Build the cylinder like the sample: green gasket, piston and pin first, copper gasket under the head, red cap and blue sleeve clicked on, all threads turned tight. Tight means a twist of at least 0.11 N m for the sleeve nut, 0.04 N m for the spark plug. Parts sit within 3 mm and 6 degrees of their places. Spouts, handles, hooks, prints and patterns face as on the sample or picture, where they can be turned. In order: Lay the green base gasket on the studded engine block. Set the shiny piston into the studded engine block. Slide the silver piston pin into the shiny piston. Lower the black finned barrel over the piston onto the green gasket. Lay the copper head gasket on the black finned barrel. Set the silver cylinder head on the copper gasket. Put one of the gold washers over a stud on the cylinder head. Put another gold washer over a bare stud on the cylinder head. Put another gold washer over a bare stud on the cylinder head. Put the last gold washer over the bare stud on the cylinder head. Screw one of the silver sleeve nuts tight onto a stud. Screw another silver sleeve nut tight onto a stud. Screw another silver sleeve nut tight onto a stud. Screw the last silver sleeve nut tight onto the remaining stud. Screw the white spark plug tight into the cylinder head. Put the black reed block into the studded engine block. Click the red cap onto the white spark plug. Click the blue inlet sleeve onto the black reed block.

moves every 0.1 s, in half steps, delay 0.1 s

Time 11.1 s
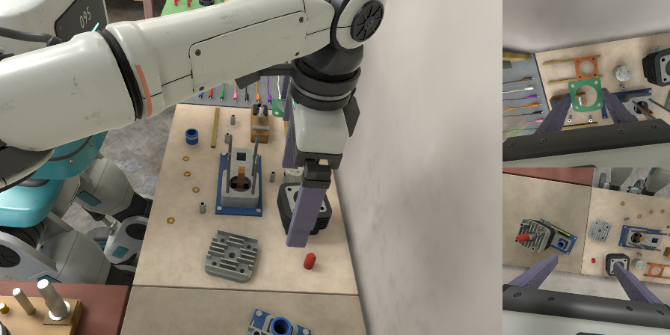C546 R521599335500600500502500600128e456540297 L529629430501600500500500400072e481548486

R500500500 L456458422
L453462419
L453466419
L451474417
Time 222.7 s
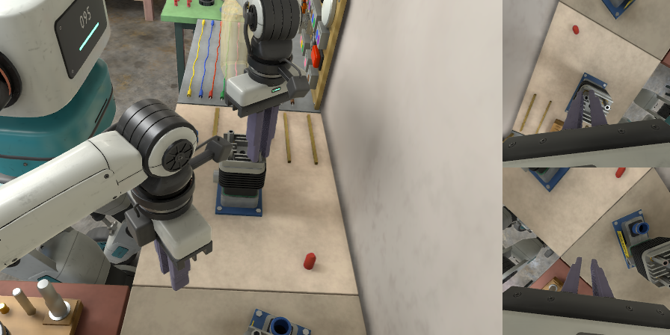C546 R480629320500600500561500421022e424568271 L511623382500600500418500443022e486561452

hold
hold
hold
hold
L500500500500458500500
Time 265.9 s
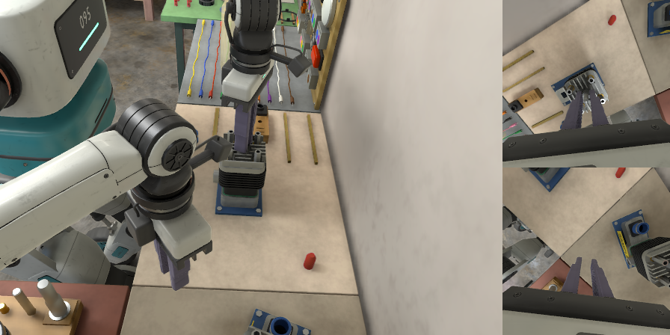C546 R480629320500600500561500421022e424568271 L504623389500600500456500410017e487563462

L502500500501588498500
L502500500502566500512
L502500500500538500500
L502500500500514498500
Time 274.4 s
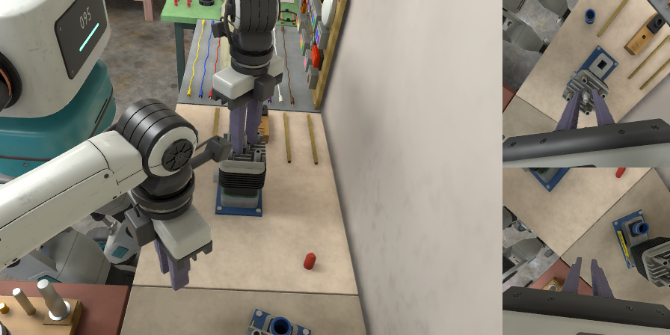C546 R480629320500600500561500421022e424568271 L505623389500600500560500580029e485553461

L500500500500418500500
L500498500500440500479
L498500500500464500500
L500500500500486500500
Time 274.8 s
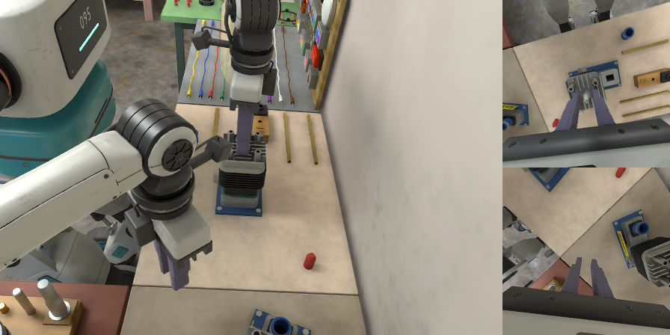C546 R480629320500600500561500421022e424568271 L504623389500600500508500600029e484550461

L500500500
L500500500500510500500
L500500500500546500500
L500500500500580500500
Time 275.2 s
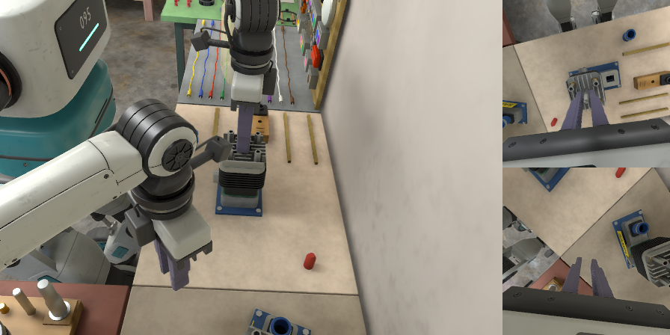C546 R480629320500600500561500421022e424568271 L504623389500600500513500599017e483549461

L500500500500594500500
L500500500500596500500
L500500500500596500500
L500500500500596500500
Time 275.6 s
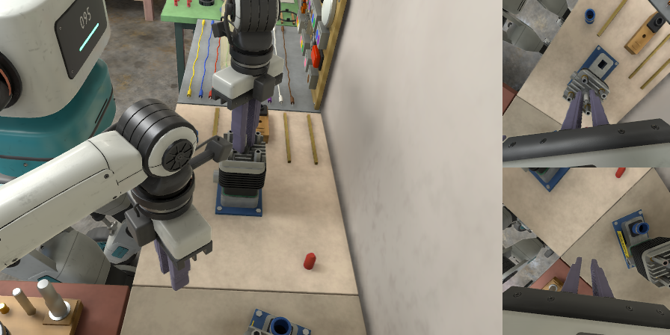C546 R480629320500600500561500421022e424568271 L504623389500600500575500567017e485553461

L500500500500598500500
L500500500502598500500
L500500500502596500500
L500500500500596500500
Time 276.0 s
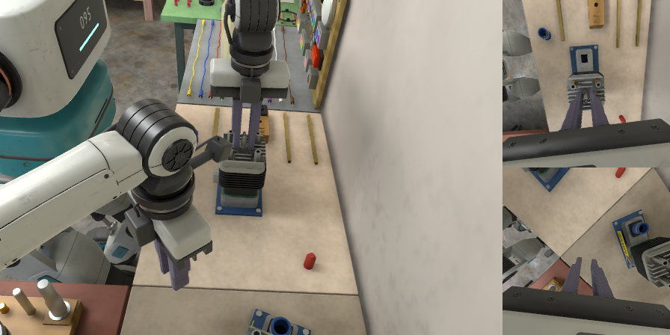C546 R480629320500600500561500421022e424568271 L504623389500600500600500498017e486557462

L500500500500596500500
L500500500500598500500
L500500500500598500500
L500500500502600500500
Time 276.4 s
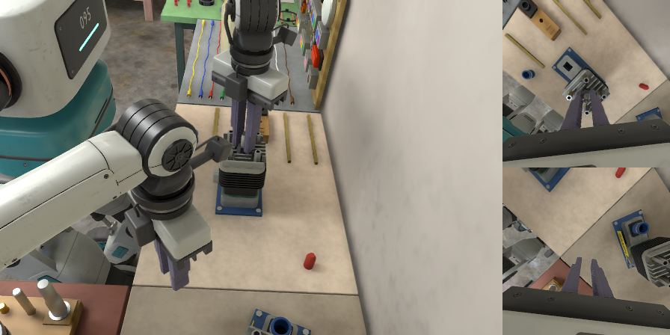C546 R480629320500600500561500421022e424568271 L504623389500600500573500432018e487559462

L500500500502602500500
L500500500500598500500
L500500500500582500500
L500500500500560500500
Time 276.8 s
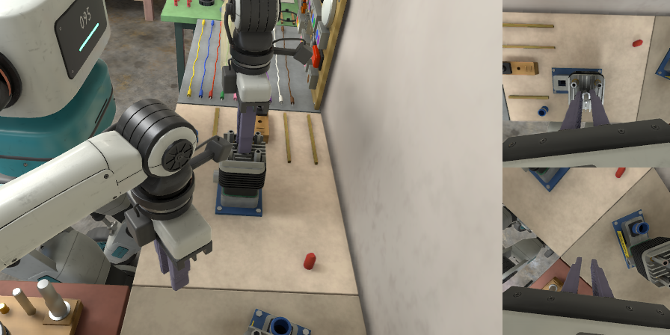C546 R480629320500600500561500421022e424568271 L505623389500600500509500400017e487562462

L500500500500532500500
L500500500500512500500
hold
hold
L498500500500536500500
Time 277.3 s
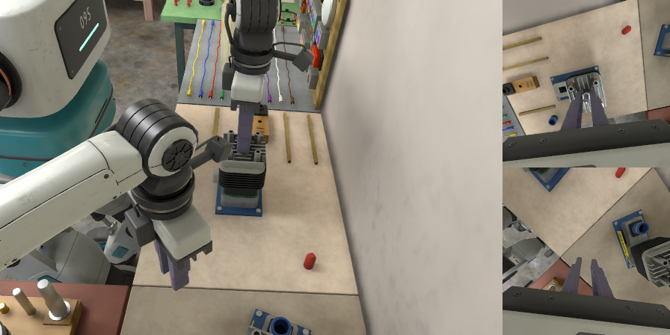C546 R480629320500600500561500421022e424568271 L505623389500600500490500401017e487563462

L498500500500566500500
L500500500500566500500
L500500502500550500500
L500500500500528500500
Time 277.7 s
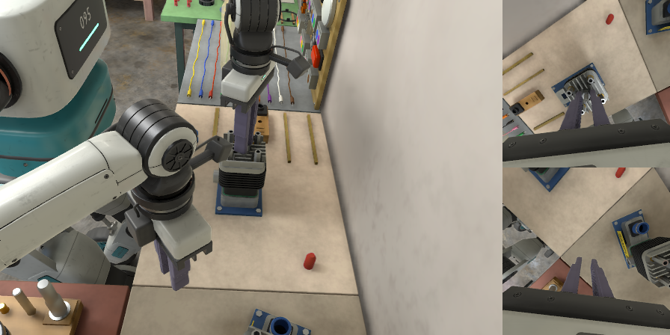C546 R480629320500600500561500421022e424568271 L504623389500600500457500410019e487563462

hold
L500500500502504500500
hold
L500500502500502500510
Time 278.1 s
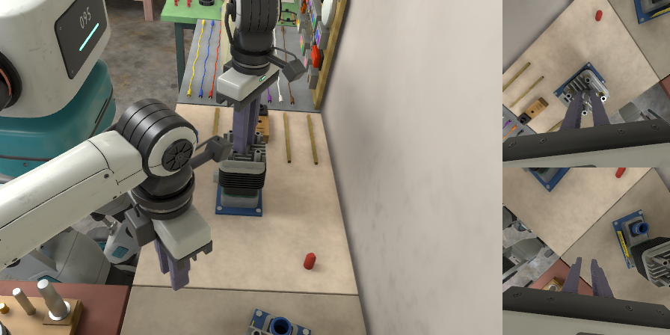C546 R480629320500600500561500421022e424568271 L504623389500600500447500415019e487564462

hold
hold
L500500500
L500496500
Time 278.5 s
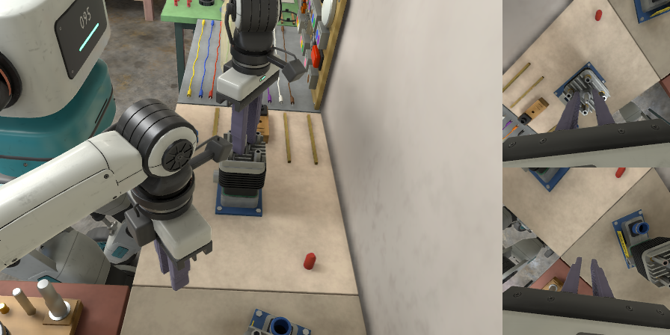C546 R480629320500600500561500421022e424568271 L504623389500600500446500416029e487564462

L500480500e497480497
L500460500e495472497
L499442506500494500500
L502436516500484500500
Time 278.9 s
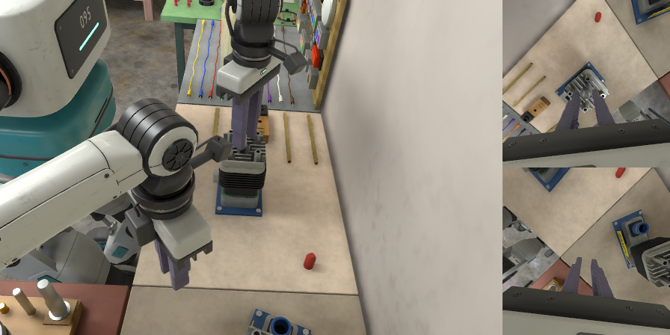C546 R480629320500600500561500421022e424567271 L505619389500600500446500416029e487560461

L507448537500468500500
L510470557500450500527
L511494569500440500500
L512510573500436500500
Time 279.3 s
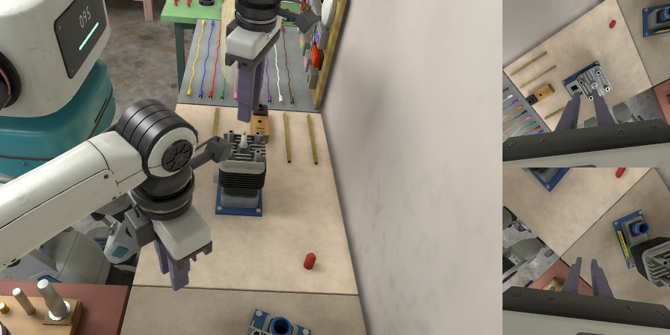C546 R480629320500600500561500421022e424567271 L506608397500600500468500405029e486555468

L512522573500434500500
L512530575500434500500
L512536575500436502500
L512540573500436502500
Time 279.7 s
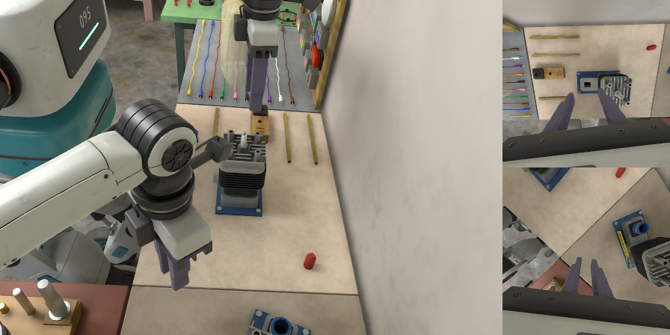C546 R480629320500600500561500421022e424568271 L509612414501600500518500402056e484557484

L512542573500434500500e480512563
L512544575500434500500
L512546575500434500500
L512550573500434500500
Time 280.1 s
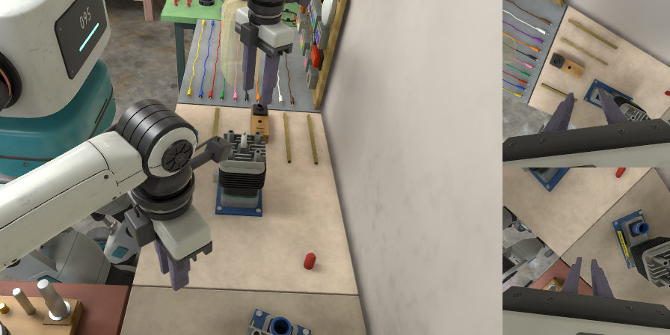C546 R480629320500600500561500421022e424568271 L512623432500600500569500427056e479562502

L512554573500436502500
L512554575500436500500
L511556571500436500500
L510554566500442500500
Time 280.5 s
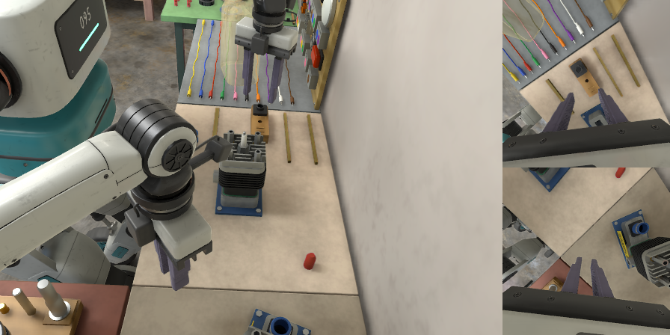C546 R480629320500600500561500421022e424568271 L514633447500600500593500464056e474566511

L509546551502456500500
L506532532502472500500e487504515
L504516516500486500500e495498505
Le499502502
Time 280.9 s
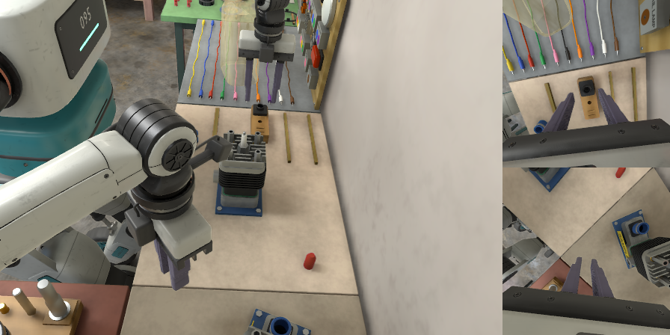C546 R480629320500600500561500421022e424568271 L516644458500600500600500498056e470570517

hold
hold
L500512498
L500522500500502500500
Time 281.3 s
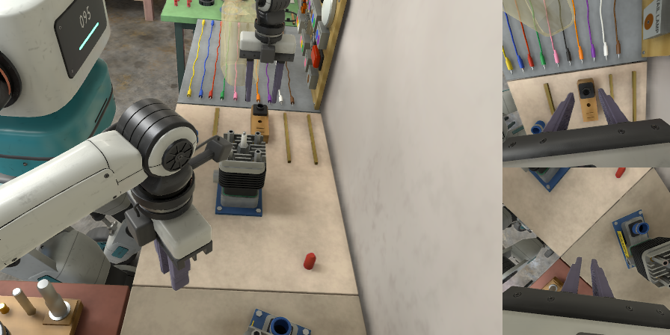C546 R480629320500600500561500421022e424567271 L516644459500600500600500500056e470570518

L500530500
L500530500
L500524500
L500518500
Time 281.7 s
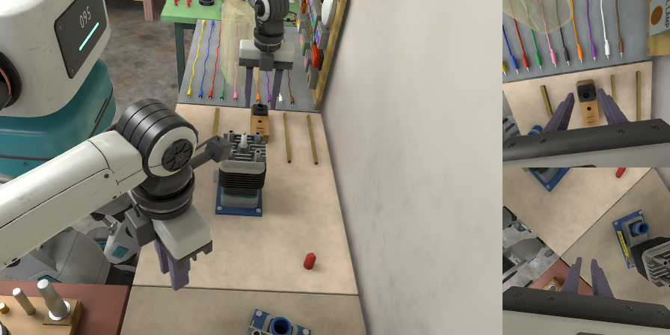C546 R480629320500600500561500421022e424568271 L516650459500600500600500499056e470573517

hold
L500502500
L500500500500500500469
hold
L500502500
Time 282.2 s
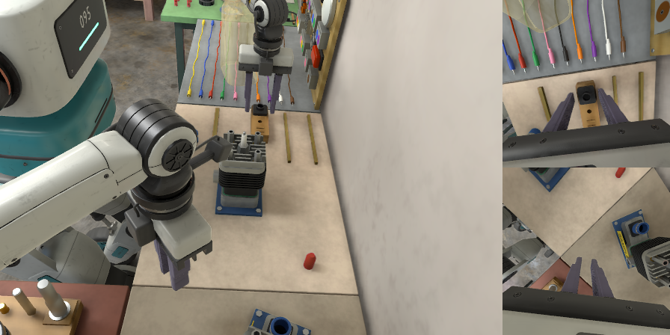C546 R480629320500600500561500421022e424568271 L516652459500600500600500499056e470574517

hold
hold
hold
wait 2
L500478500
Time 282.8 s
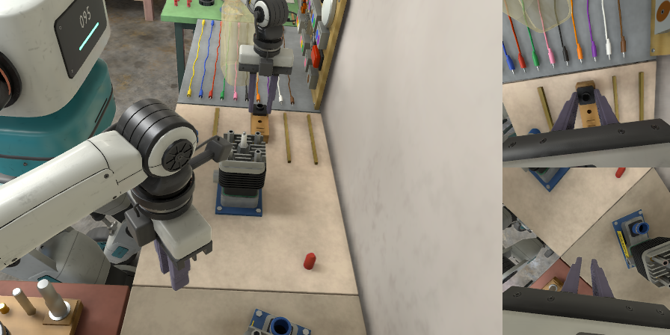C546 R480629320500600500561500421022e424568271 L516653459500600500600500499037e470574517

L500454498
L497436486
L493432473
L489442445
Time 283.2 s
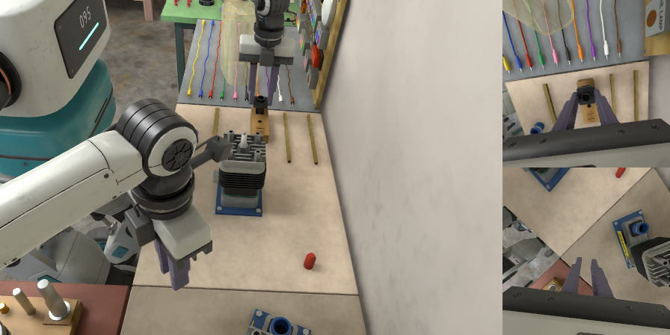C546 R480629321500600500561500421022e424568271 L516644458500600500600500499037e470571517

L480460420e532474453
L477478405e537478441
L478494400e538488435
L477504399e537496431
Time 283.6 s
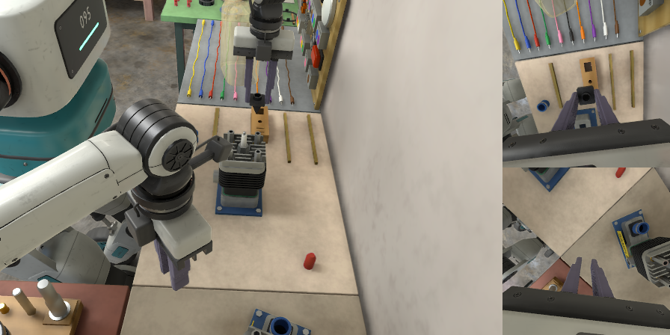C546 R480629320500600500561500421022e424568271 L512634442500600500600500499037e476565507

L478512400e534500428
L477518405
L479524415
L487526437
